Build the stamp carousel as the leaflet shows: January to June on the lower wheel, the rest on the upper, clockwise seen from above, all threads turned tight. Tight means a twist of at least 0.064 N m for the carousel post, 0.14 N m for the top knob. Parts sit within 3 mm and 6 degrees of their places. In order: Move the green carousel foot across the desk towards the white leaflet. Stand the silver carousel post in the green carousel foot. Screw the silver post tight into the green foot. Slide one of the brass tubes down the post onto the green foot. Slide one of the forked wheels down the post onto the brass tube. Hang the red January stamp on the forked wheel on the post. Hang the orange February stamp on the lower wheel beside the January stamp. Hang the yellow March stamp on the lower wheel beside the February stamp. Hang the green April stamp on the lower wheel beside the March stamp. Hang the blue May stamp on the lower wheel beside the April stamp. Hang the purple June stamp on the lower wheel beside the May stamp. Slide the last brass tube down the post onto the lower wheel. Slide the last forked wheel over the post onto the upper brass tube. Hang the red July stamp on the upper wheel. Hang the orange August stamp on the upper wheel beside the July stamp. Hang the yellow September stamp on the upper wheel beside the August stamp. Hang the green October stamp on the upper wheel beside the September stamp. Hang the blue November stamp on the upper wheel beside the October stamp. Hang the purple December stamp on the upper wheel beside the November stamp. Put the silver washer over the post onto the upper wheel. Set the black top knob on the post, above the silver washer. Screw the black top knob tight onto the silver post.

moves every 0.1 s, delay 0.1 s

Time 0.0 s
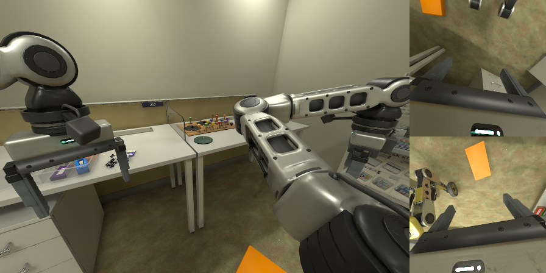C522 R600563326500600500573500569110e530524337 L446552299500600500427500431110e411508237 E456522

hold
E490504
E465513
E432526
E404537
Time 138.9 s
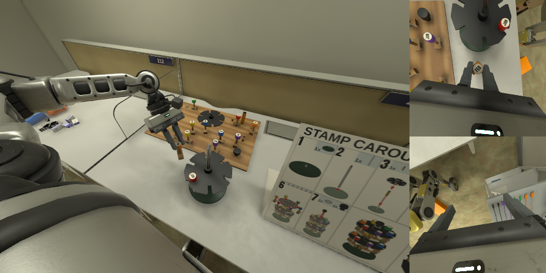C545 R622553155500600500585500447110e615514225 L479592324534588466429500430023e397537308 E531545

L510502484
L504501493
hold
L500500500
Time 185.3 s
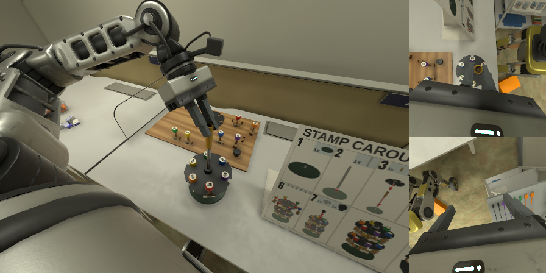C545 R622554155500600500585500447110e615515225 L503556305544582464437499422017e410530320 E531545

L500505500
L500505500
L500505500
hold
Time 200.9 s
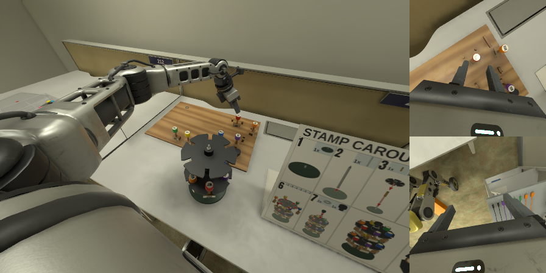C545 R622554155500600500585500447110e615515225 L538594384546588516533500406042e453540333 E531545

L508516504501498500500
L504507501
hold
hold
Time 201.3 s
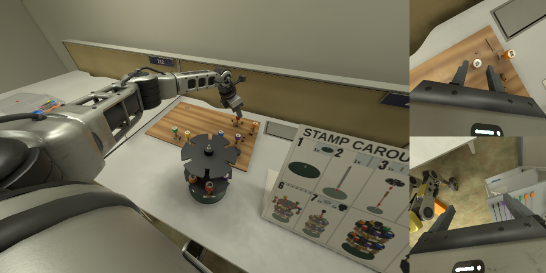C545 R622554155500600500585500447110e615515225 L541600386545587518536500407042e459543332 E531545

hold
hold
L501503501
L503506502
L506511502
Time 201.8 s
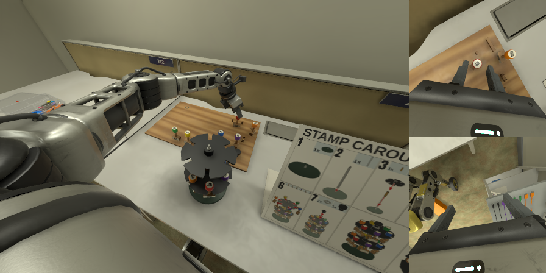C544 R622554155500600500585500447110e615515225 L541601386545587518536500407042e460543332 E531545

L507514503499500500500
L505511502
L502506502500500500460
hold
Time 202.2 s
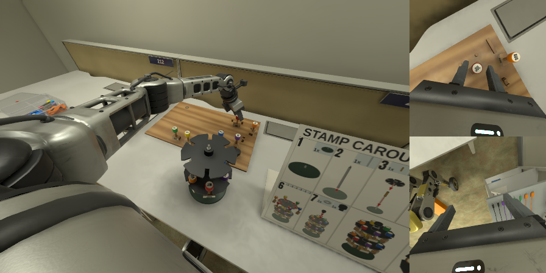C545 R622554155500600500585500447110e615515225 L543605387545588517536499407042e464546331 E531545

hold
hold
L500500500
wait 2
L500490500
L499480499500501500500
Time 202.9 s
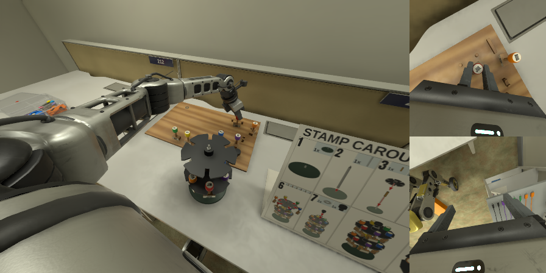C545 R622554155500600500585500447110e615515225 L544605387545588517536500407023e465546331 E531545

L495474496500504500500
L490475490500507500500
L481479482500511500500e469488504
L473484473499515500500e460490502
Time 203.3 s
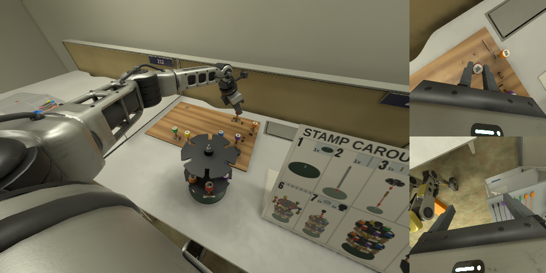C545 R622554155500600500585500447110e615515225 L540595384546587514529500404023e460542332 E531545

L467486467499518500500
L463486464499519500500
L462485463499519500500
L463485463499518500500
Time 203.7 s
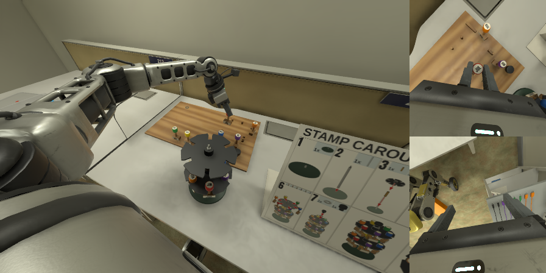C545 R622554155500600500585500447110e615515225 L526588370548588502503500400023e440538332 E531545

L463485463499518500500
L463485463499519500500
L463485463500519500500
L462485463500519500500
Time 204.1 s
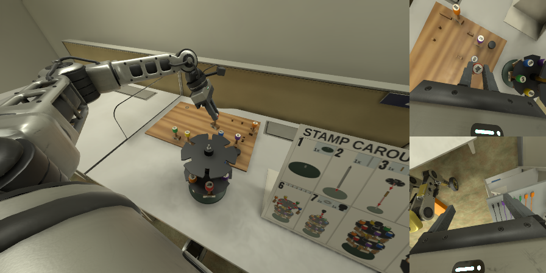C545 R622554155500600500585500447110e615515225 L510581354547587489476500403023e423537327 E531545

L462485463499519500500
L463485463499519501500
L465486464499519501500
L467487465499519500500
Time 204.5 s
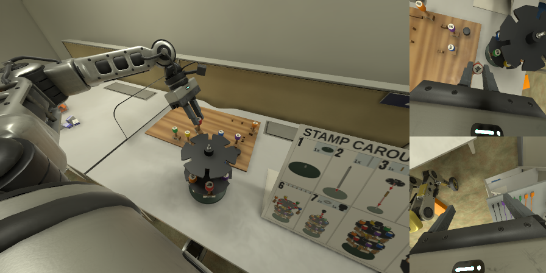C545 R622554155500600500585500447110e615515225 L493575339542588477451501413023e409535318 E531545

L475490466499518500500
L485493468499517500500
L495496473499515500500
L501499478499511500500
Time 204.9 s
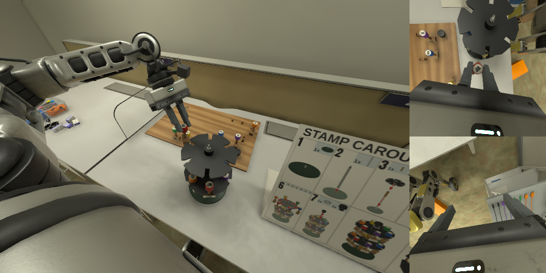C544 R622554155500600500585500447110e615515225 L484571325535588467430500428023e401533312 E531545

L503500484500507500500
L502500490500503500500
hold
L500500499
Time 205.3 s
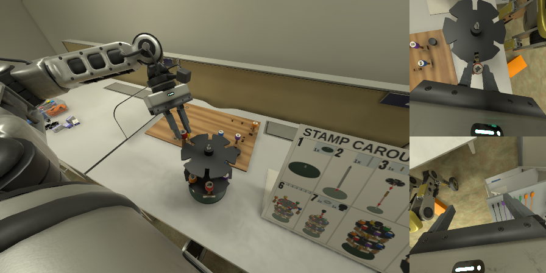C545 R622554155500600500585500447110e615515225 L485571319532588463424500435023e401533312 E531545

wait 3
L502500499e501497502
L505500497e502497503
L509501494e504499505
L511502492e506500506
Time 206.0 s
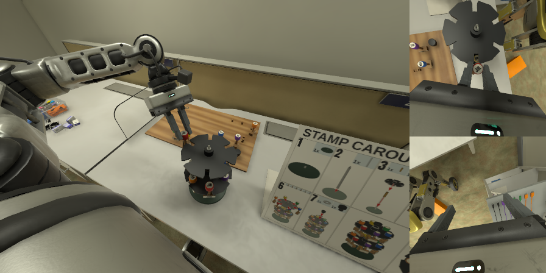C544 R622555155500600500585500447110e615515225 L486571318532588463424500435023e402533313 E531545

L512502491
L511501491
L506501491500502500500
L501500492500504500500
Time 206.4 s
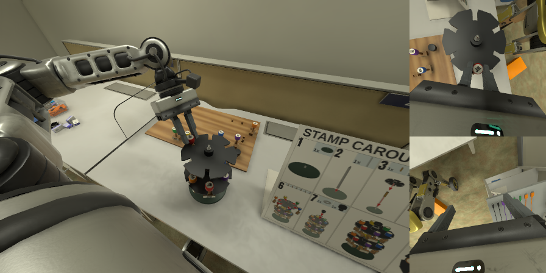C545 R622555155500600500585500447110e615515225 L491572314531588463424500435023e404533315 E531545

L497500489500508500500
L495500486500511500500
L495500486500510500500
L497500489500508500500
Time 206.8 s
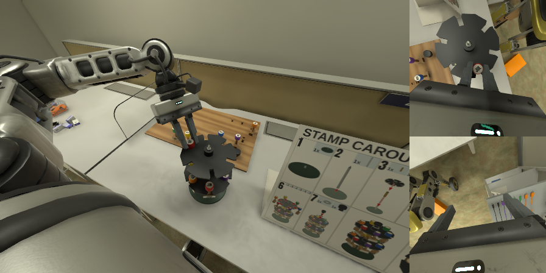C545 R622555155500600500585500447110e615515225 L490572310527588460418500443023e405533316 E531545

L499502494
L500503498
hold
L500501501500501500518
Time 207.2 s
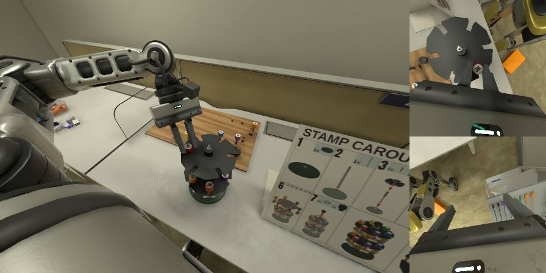C545 R622555155500600500585500447110e615515225 L489573307524588459414500449023e405533316 E531545

L500501501
hold
hold
hold
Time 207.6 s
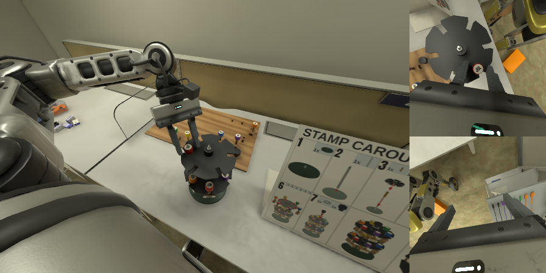C545 R622555155500600500585500447110e615515225 L489573307524588458413500450041e406533316 E531545

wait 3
L498491503500499500500
L496483507
L499481513500497500500
L505484518500494500500
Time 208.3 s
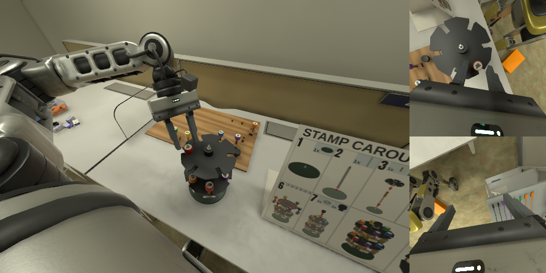C544 R622555155500600500585500447110e615515225 L488569309525588459414500449041e405533316 E531545

L516495523500490500500
L527506528500487500500
L534512532500485500500
L536514535500484500500e526502517
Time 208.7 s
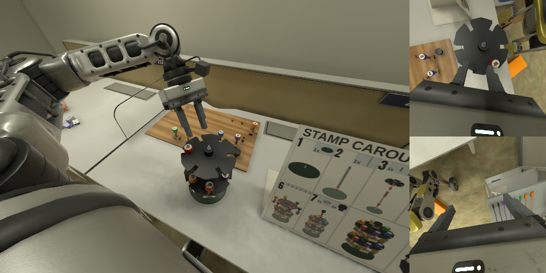C545 R622555155500600500585500447110e615515225 L497568320531588463423500436041e410533320 E531545

L537514536500484500500e527500516
L537514537501484500500
L537514537501483500500
L537514537501483500500
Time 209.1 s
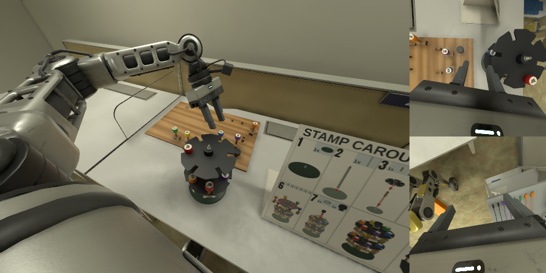C545 R622554155500600500585500447110e615515225 L512573335538588471441499420041e422534327 E531545

L537514536501484500500
L537514536500484500500
L538514537501484499500
L538514537501484499500
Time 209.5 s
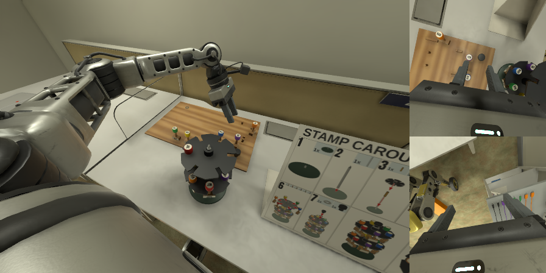C545 R622554155500600500585500447110e615515225 L529579351544588481461499408041e437536331 E531545

L537514537501483500500
L536515536501483500500
L533516531501484500500
L529519524501485500500
